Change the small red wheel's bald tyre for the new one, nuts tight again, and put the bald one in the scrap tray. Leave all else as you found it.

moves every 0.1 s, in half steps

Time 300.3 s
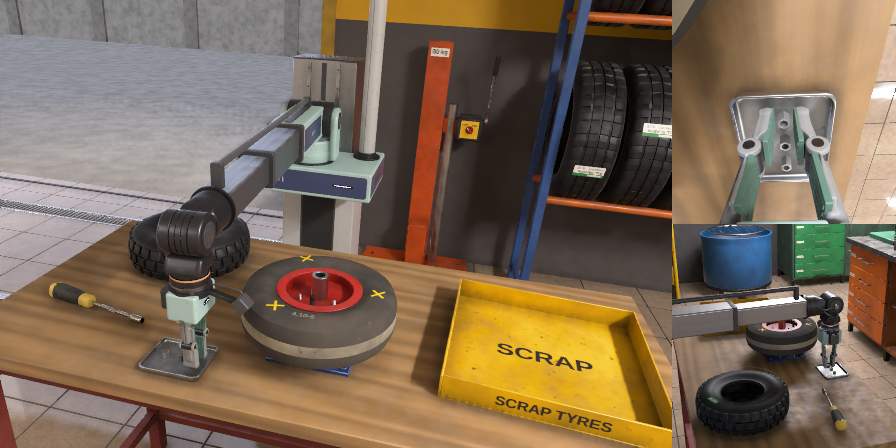C523 R449640432500600500478500403016e452583457

R500444500500510500500
R502402501500526500528
R504368501500544500500
R517350506500560500500
R536344512500568500500
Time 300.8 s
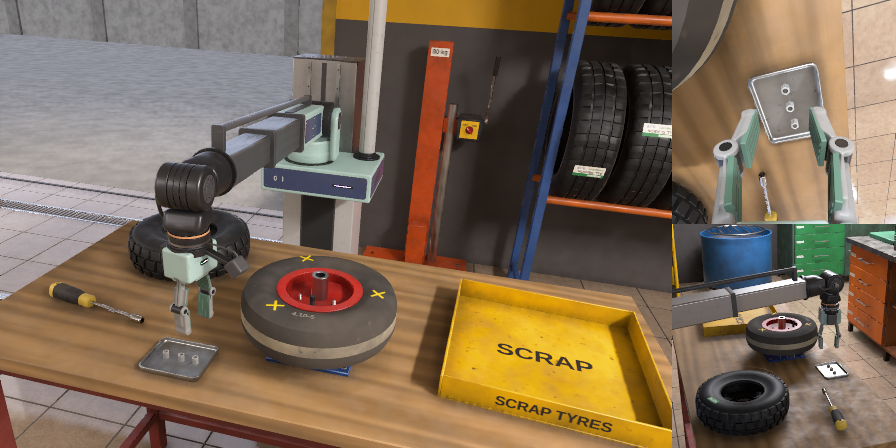C523 R450618432500600500454500411044e453567457

R566358523500572500500
R600386536500574500500
R627422549502574501500
R648456555502574501500
R650478555500572500500
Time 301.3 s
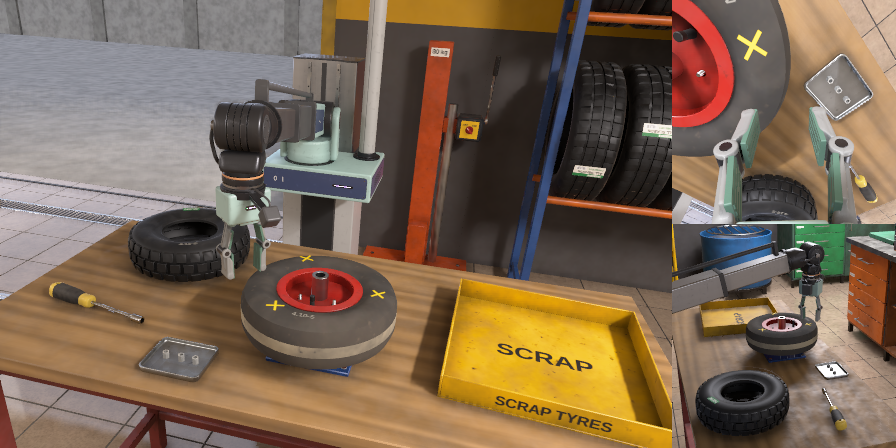C523 R469600439500600500419500441044e471547464

R645492553500574500500
R627498549501574498500
R606502541501574498500
R587510531501574498500
R568524524500572500500
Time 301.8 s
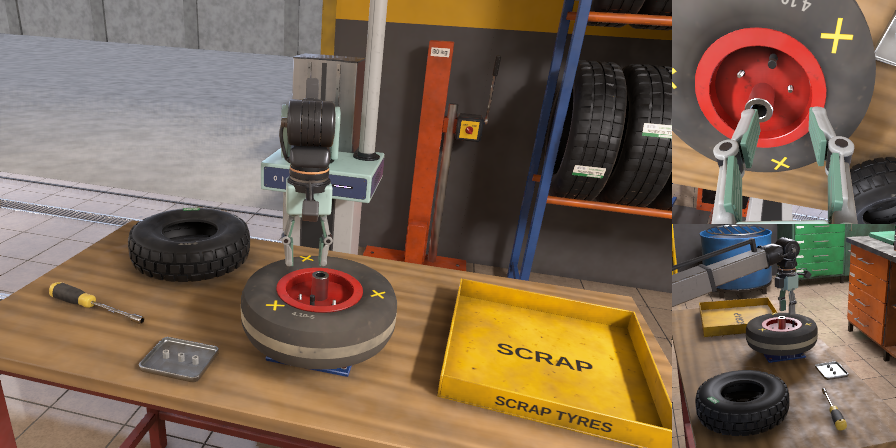C523 R495599449500600500400500493044e493547473

R549542517500566500500
R530556511500552500500
R515562506501534498500
R506556502
R502544501
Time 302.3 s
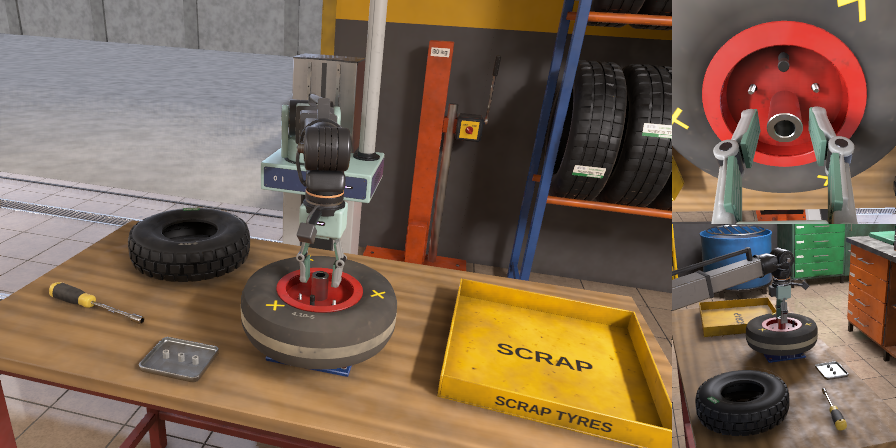C523 R501610451500600500402500522044e499556476

hold
R500510500500500500460
R500504500500500500460
R500502500500500500460
R500500500500500500460
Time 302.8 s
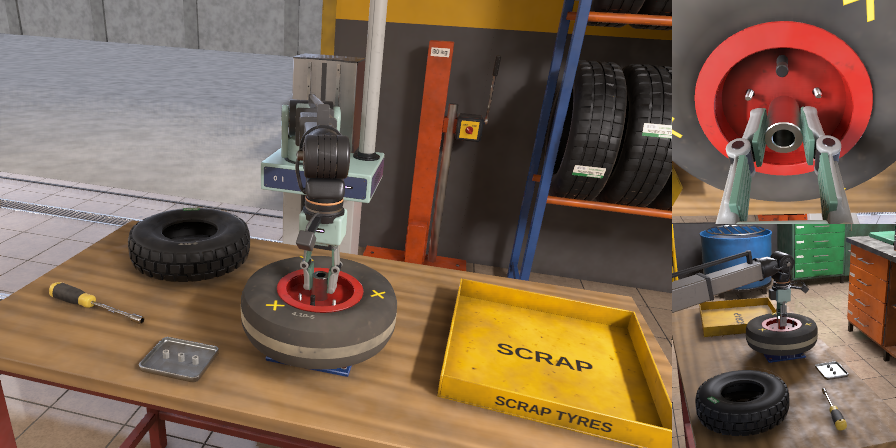C523 R501612451500600500402500522030e498559476

R500500500
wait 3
R500478500
R500458500
R500434500
R500422504
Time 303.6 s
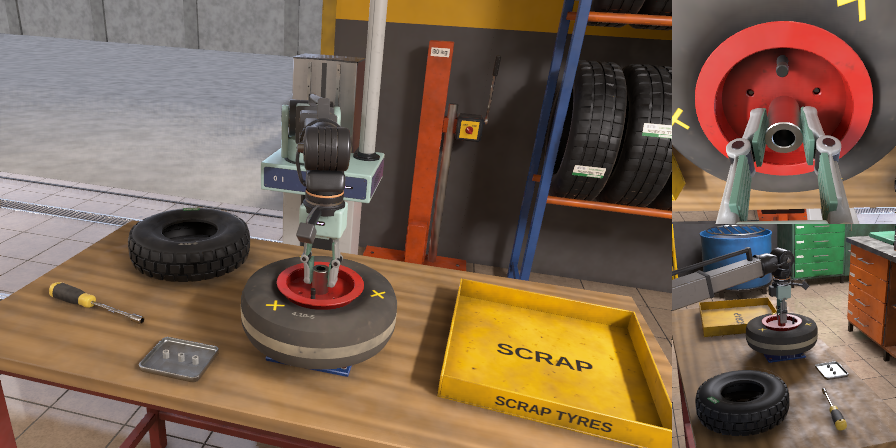C523 R501608451500600501402500522029e499554476

R501426515
R501434530
R503454553
R505472570
R506486596
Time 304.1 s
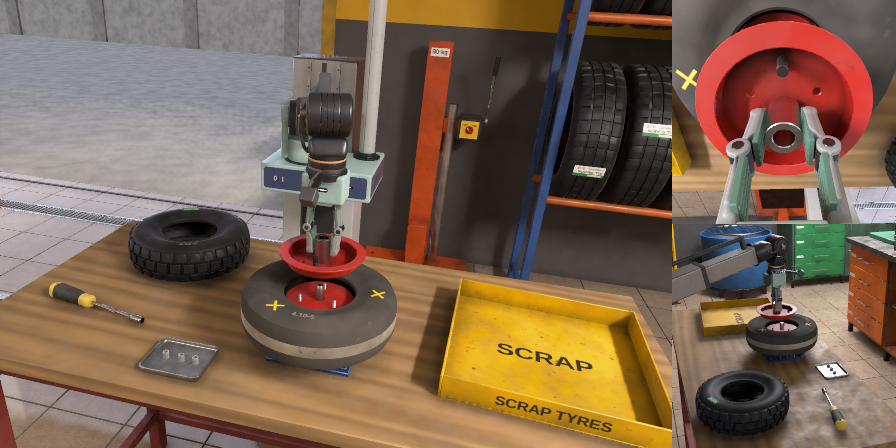C523 R501596456500600500402500522029e499544482

R508494619
R510498643
R511498661
R512498670
R510496671
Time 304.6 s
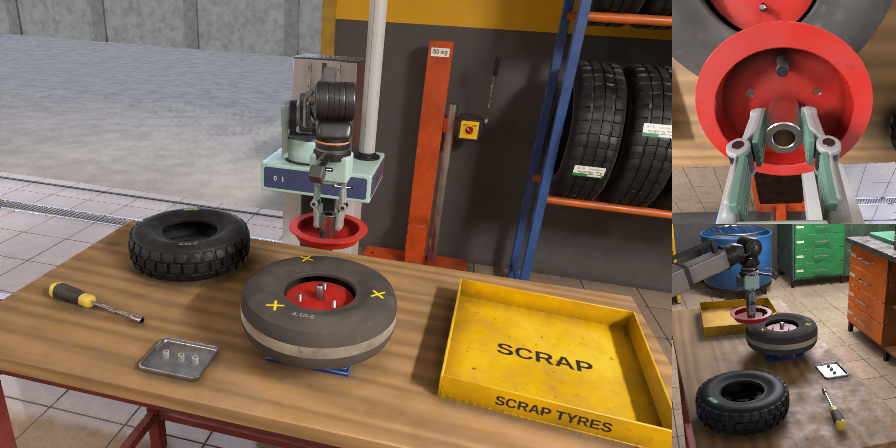C523 R503595486500600500402500522029e500545510

R510498658
R508502640
R508518619
R505540598
R504568568
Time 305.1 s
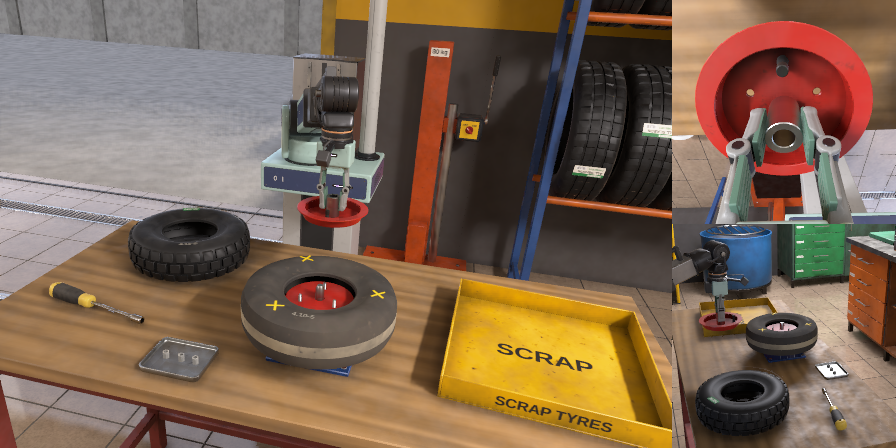C523 R505598514500600500402500522029e501548537

R502590539
R502610518
R502622507
R501620503
R499610502
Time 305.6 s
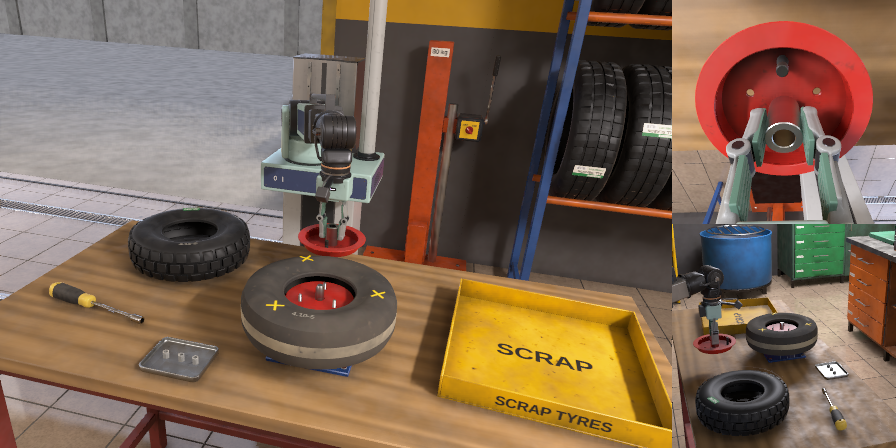C523 R505620519500600501402500522029e501566543

R500592500
R499576502
R500558500
R500542500
R500524500
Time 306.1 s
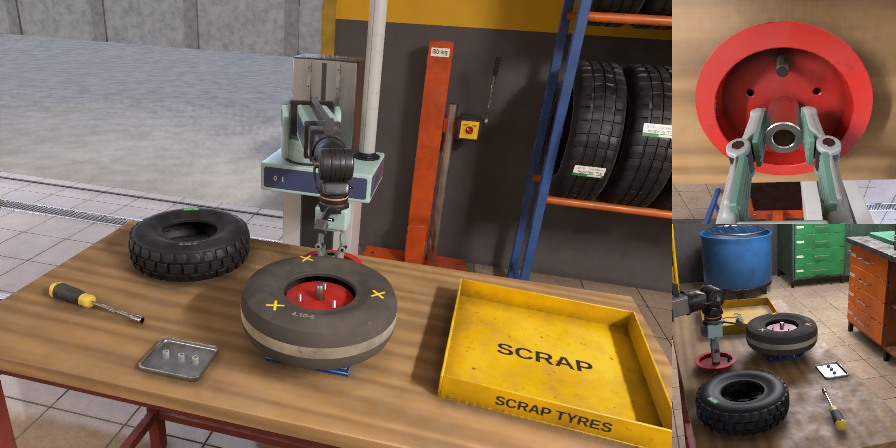C523 R505635519500600501402500522029e501579543

hold
hold
hold
R500502500500500500514
hold
hold
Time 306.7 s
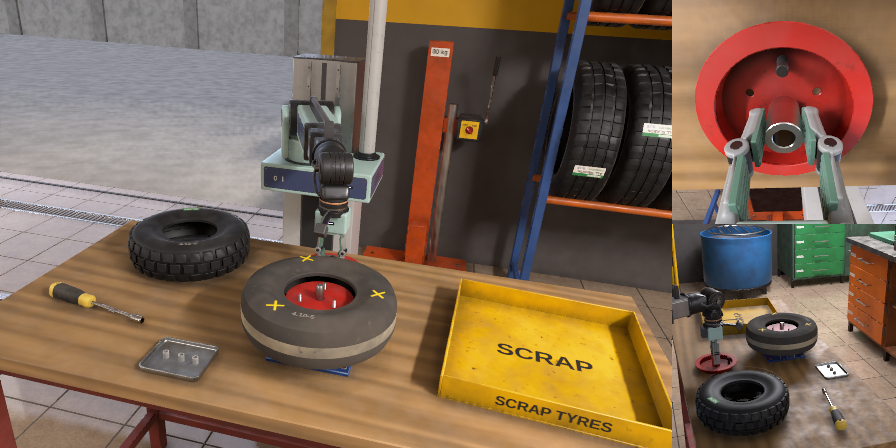C523 R505637519500600501402500522039e501581543

hold
hold
hold
R500480500
R500444500
R500402500500500500540
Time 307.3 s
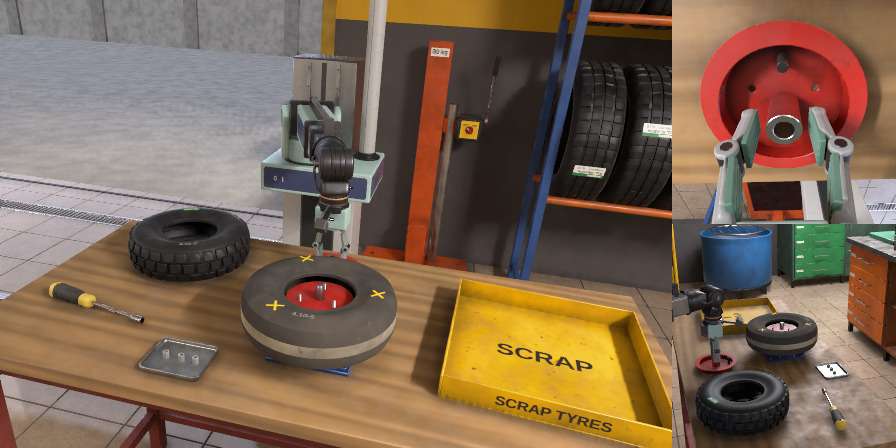C523 R505633519500600500402500522044e501579543

R500370500500500500540
R492356486500500500540
R482358463500500500535
R467384430
R452422396
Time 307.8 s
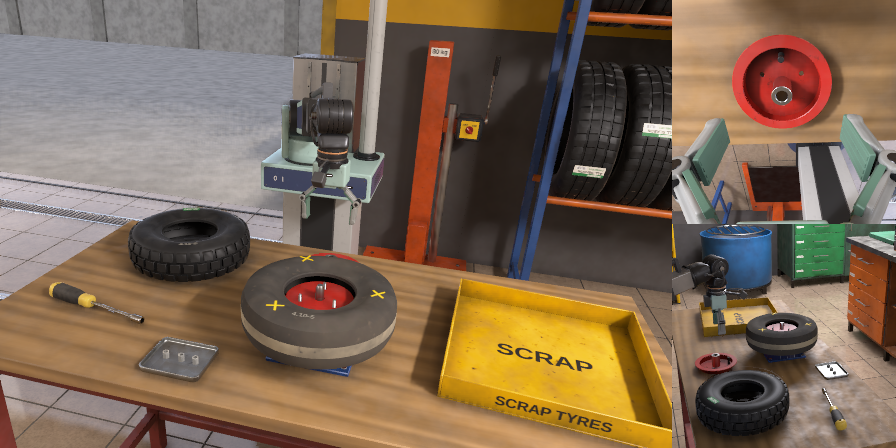C523 R502607512500600500403500522096e500557538

R439458369
R431482351
R426494345
R427498344
R431500351
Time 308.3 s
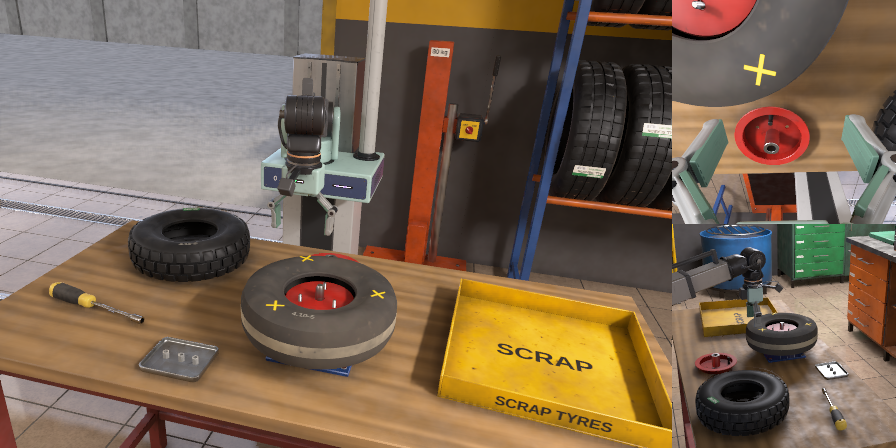C523 R490603486501600501402500522096e489551510

R435500362
R443500382
R452504400
R462516421
R472534440
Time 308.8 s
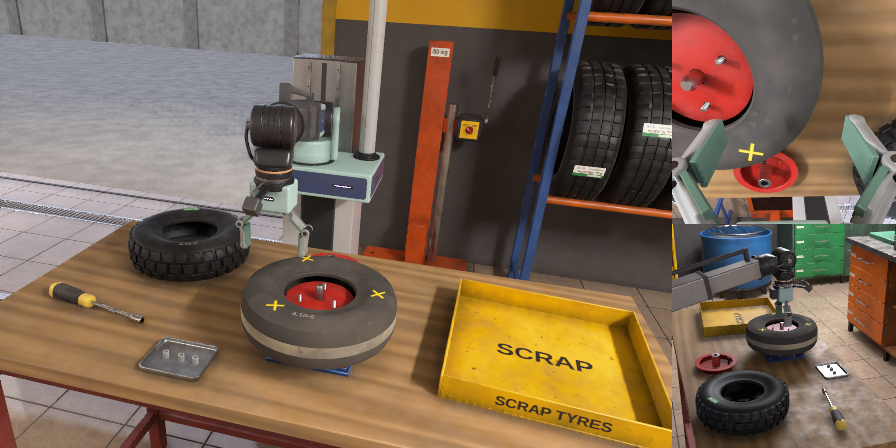C523 R478604461500600501402500522096e479551486

R480552458
R490564477
R495566490
R499560497
R500544500
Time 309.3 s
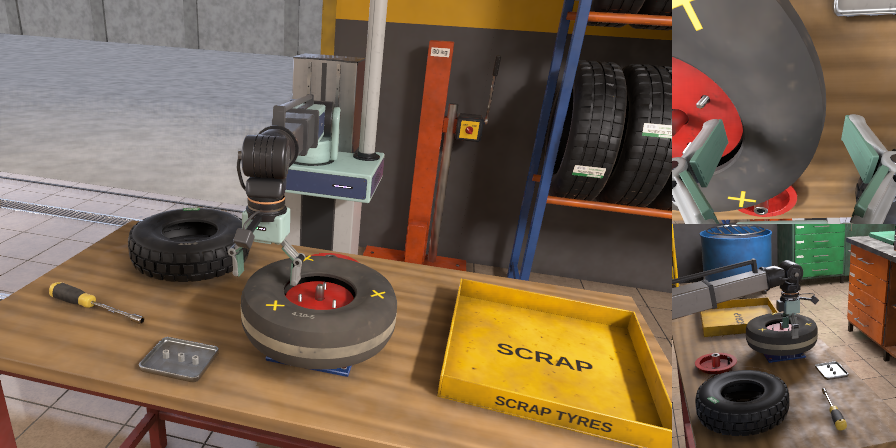C523 R476615457500600501402500522096e477561481

hold
R500510500500500500460
R500502500500500500460
R501500498500500500460
hold
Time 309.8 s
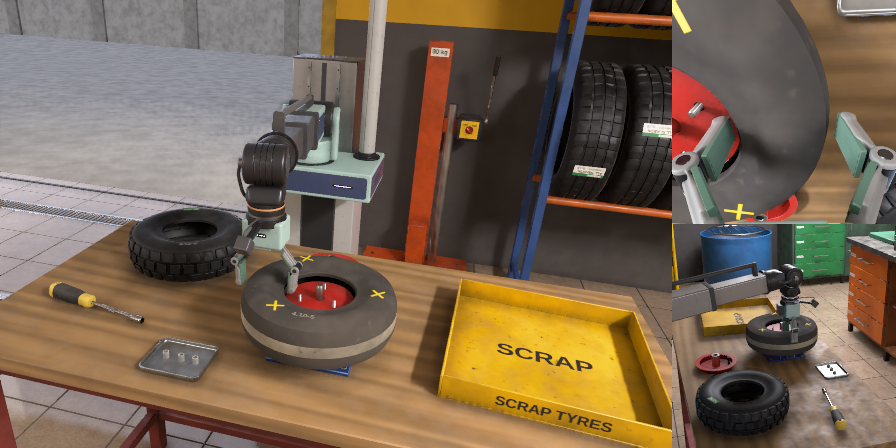C523 R476618457500600500402500522076e477564481

R500500500500500500460
R500500500500500500490
R500502500498500499490
R500502500498500499490
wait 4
R500484500
R500464500
R500446500
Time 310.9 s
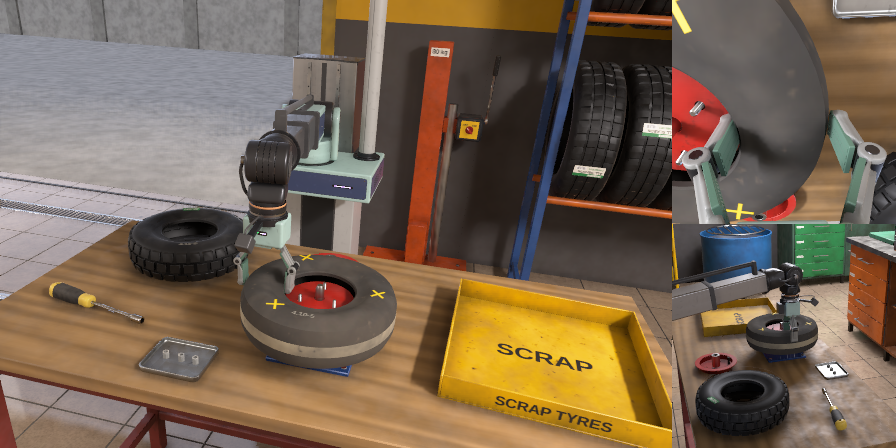C523 R476616456497600501403497522075e478563481

R502432501
R502432501
R500426500
R502418501
R502412501
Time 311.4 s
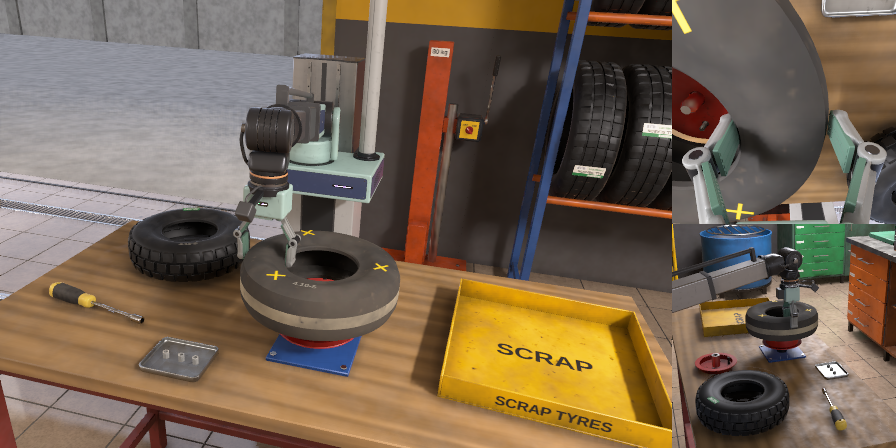C523 R476602456497600500402497522075e478551481

R506406500
R517408500
R539420500
R564440501
R590462500
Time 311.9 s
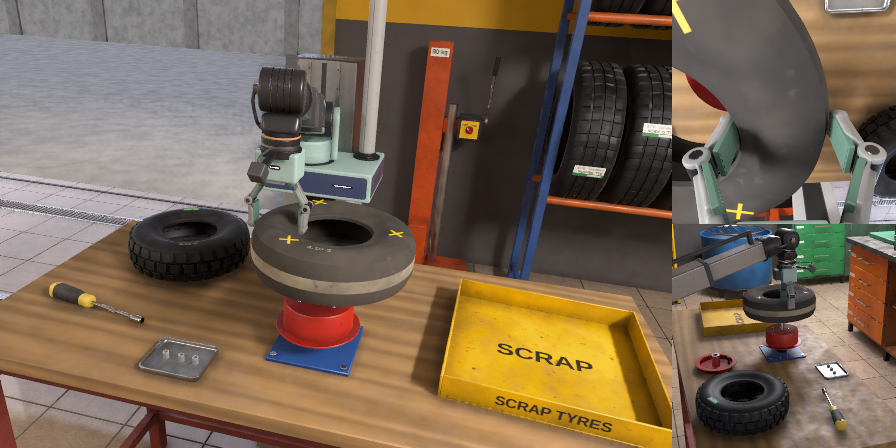C523 R482587456497600500403497522075e482537481

R614480499
R638490497
R657494498
R670494499
R676494499
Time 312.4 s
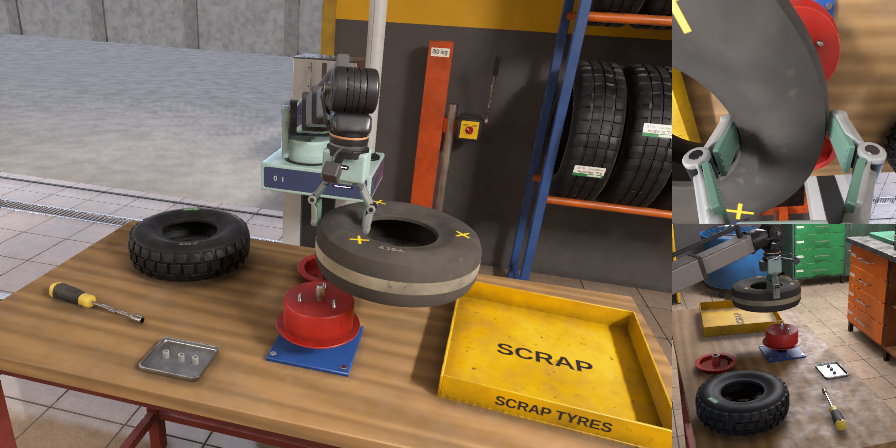C523 R512586456497600500403497523075e507536480

R679494498
R679494498
R679494498
R679494498
R679496498
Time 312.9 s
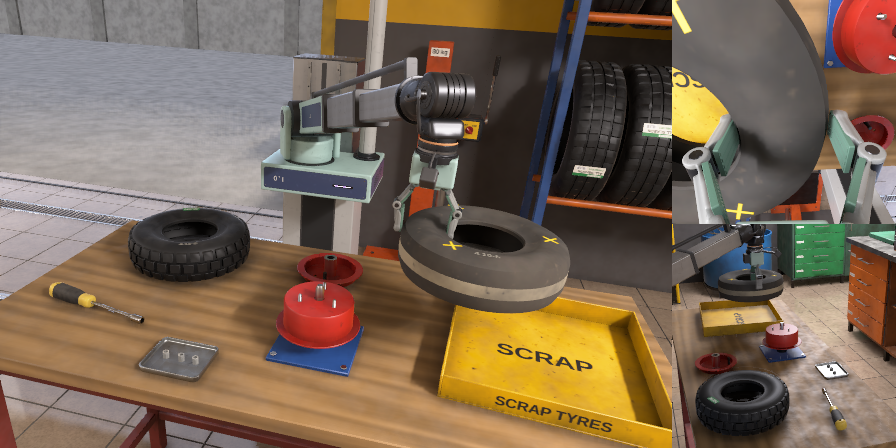C523 R544586455497600500403497523075e539535478

R677500497
R666520497
R648544499
R611572500
R575592501
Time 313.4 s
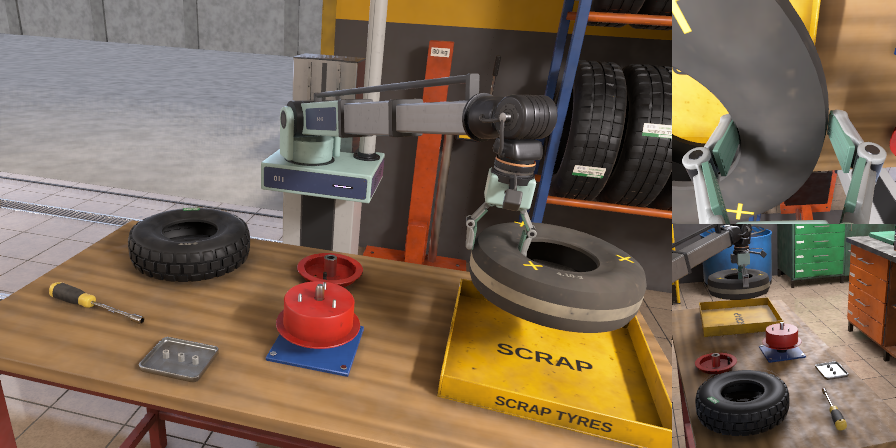C523 R576593454497600500403497522075e567541477

R539596500
R517592500
R504576501
R501558503
R499534502
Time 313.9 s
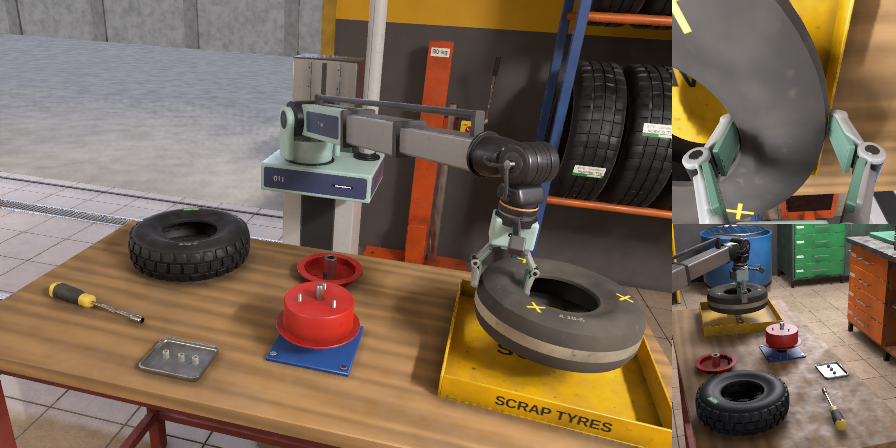C523 R581611454497600500403497522075e572557477

hold
hold
hold
R500492500499500491500
hold
hold
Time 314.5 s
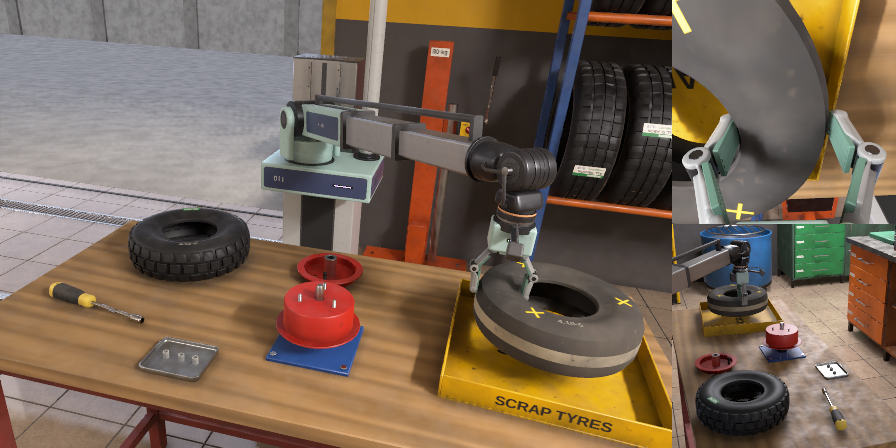C523 R581614454498600501402498522075e571560477

R499494502498500493500
hold
R499508502498500493500
R500532500
R500552500498500493500
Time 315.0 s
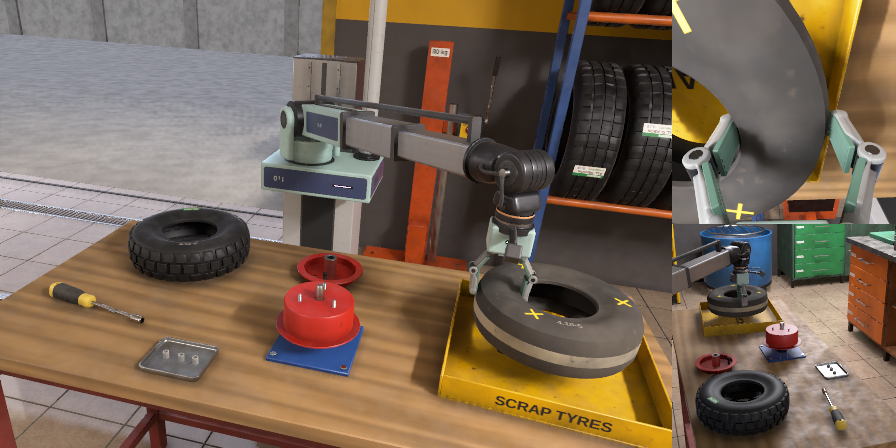C523 R581616454499600500402499522075e571561477

R500558500
R499552502
R499540502
R499526502
hold
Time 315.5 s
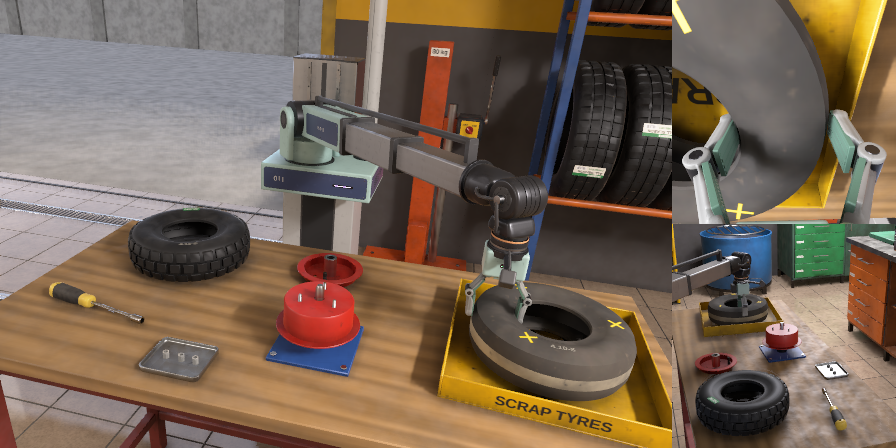C523 R581627454500600500402499522075e570571477

hold
hold
R500502500500500500521
hold
hold
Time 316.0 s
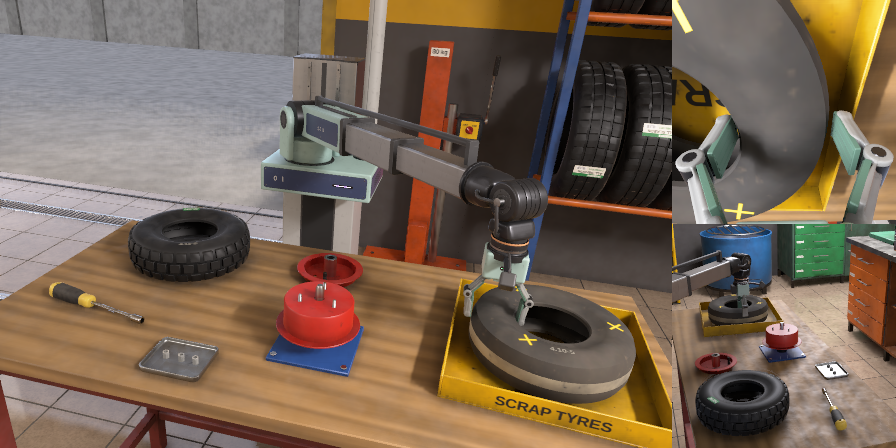C523 R581627454499600500402499522090e571572477

hold
hold
hold
R500480500
R500444500
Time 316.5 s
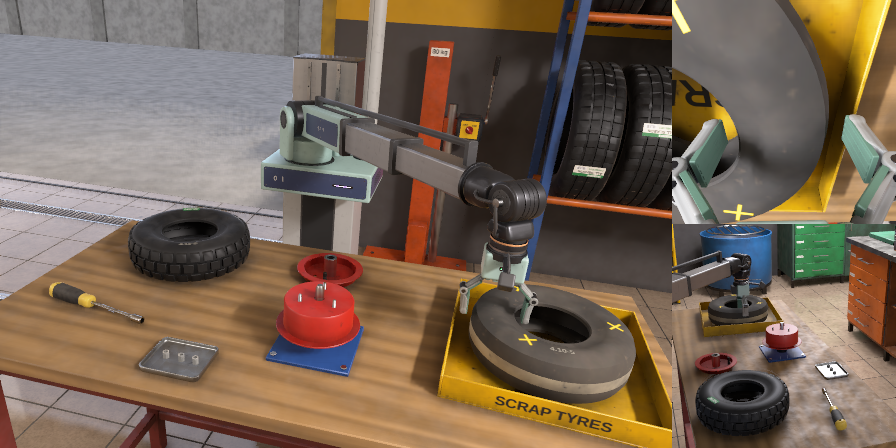C523 R581627454500600500402500522096e570572477

R492406505
R478380513
R448384529
R414410546
R384446563
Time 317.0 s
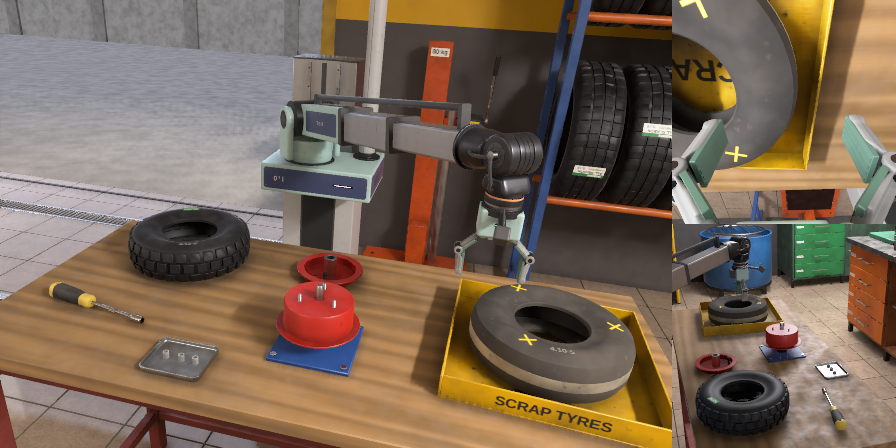C523 R574607458500600500402500522096e564554481

R365474573
R356492575
R352498578
R350500578
R350500579
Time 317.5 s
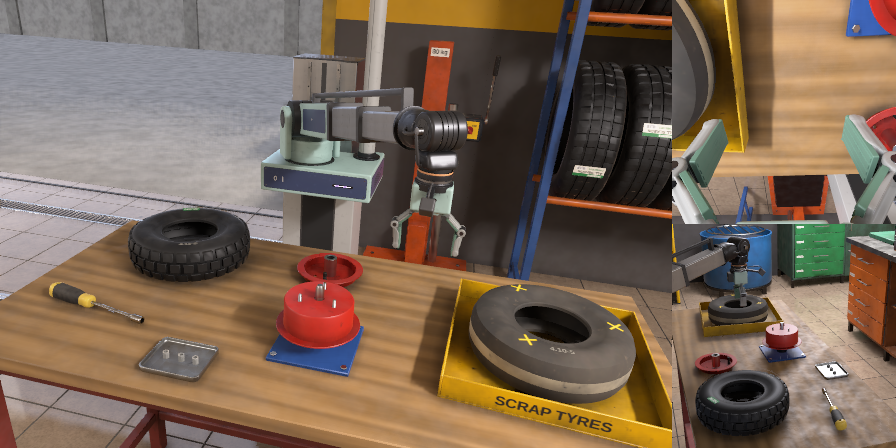C523 R546604473500600500402500522096e538551496

R350500579
R350500579
R350500579
R350500578
R350500579
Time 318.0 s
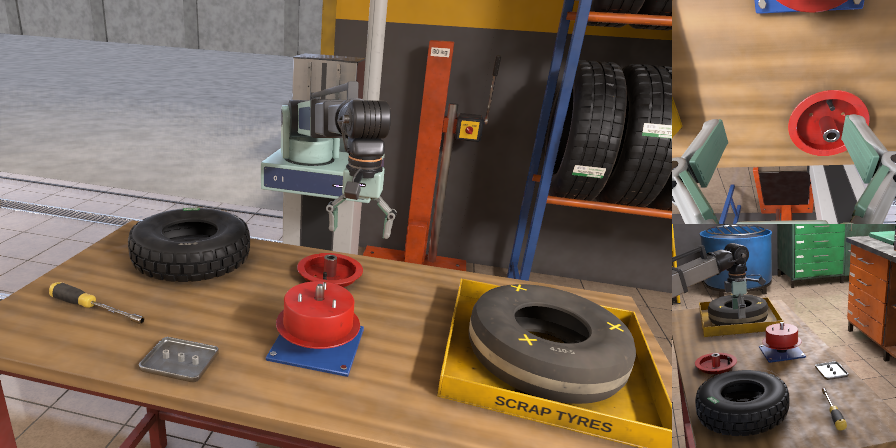C523 R515604489500600500402500522096e511552513

R352500580
R352500580
R352500580
R350500578
R350500578
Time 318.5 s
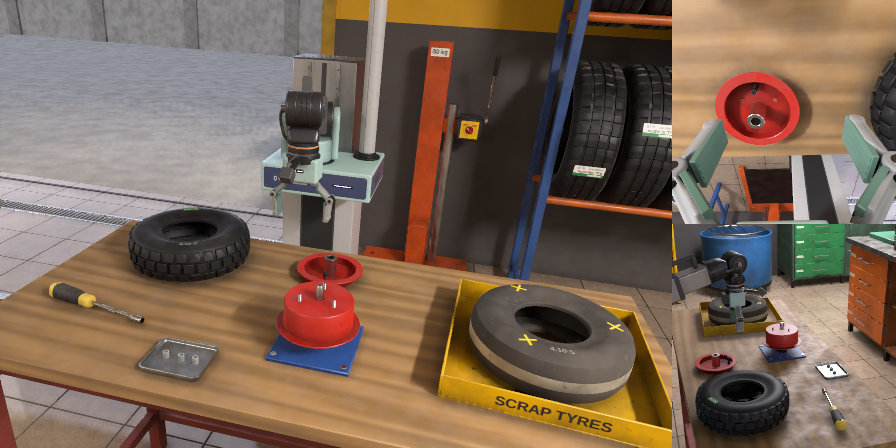C523 R485604505500600500402500522096e485553529

R353500576
R360500575
R370504570
R382510562
R401522552
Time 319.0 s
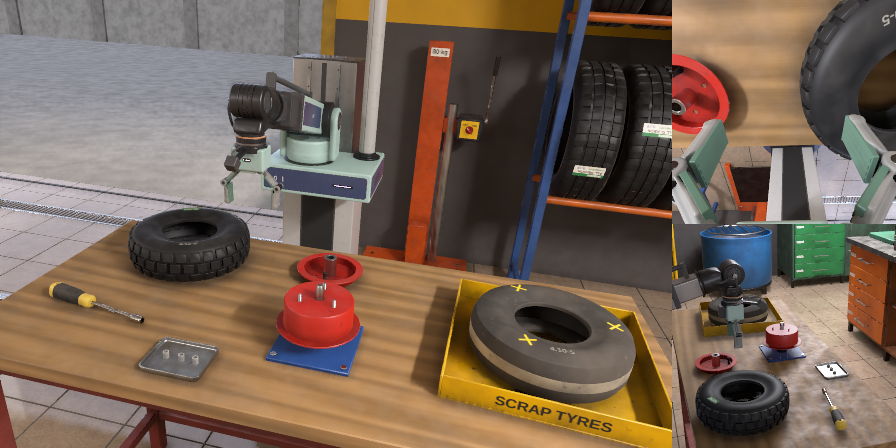C523 R457604520500600500402500522096e462553544

R422536541
R446546529
R468550518
R485542507
R495526502
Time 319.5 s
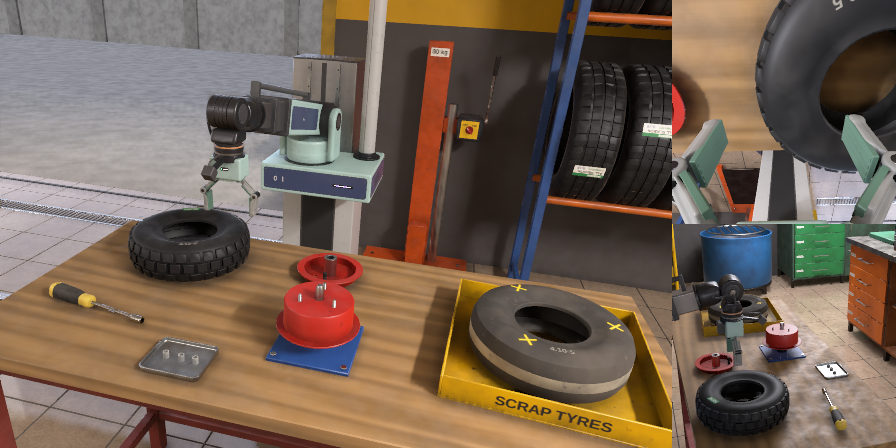C523 R446613526500600500402500522096e453560549

hold
hold
hold
hold
R497526501
R496550500
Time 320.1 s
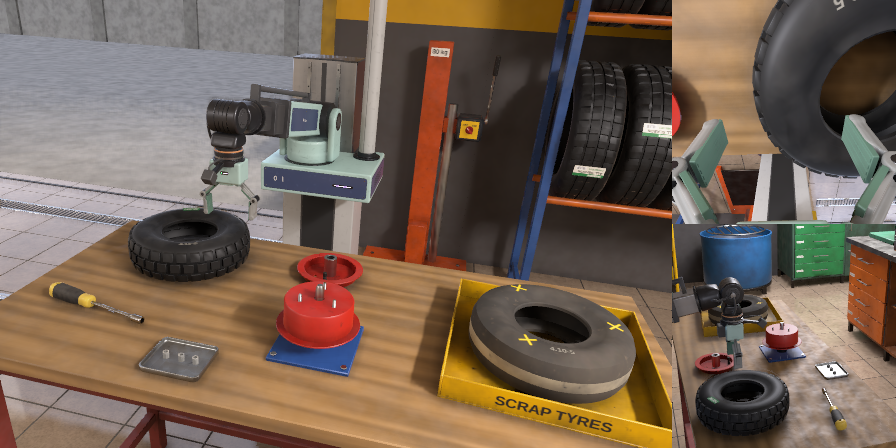C523 R446614525500600500402500522096e453562549

R493568502
R496566500
R497556501
R500544500
R500526500
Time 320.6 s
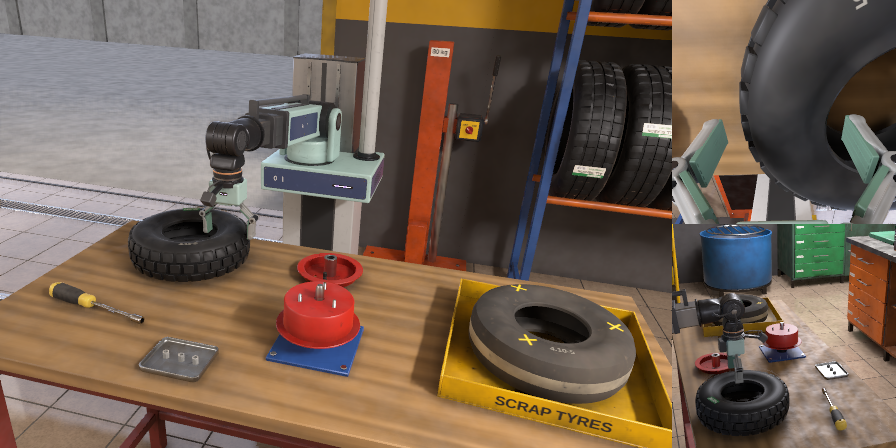C523 R445627526500600500402500522096e453572549

hold
R500504500
hold
R500500500500500500460
R500500500500500500460
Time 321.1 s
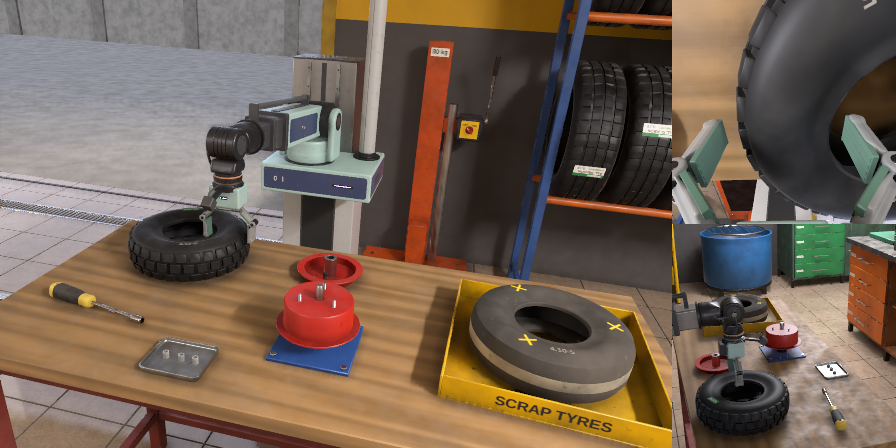C523 R445629526500600500402500522096e453574550

R500500500500500500460
R500500500500500500460
R498502499500500500490
R498502499500500500490
R498502499500500500490
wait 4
R498474499
R498444499
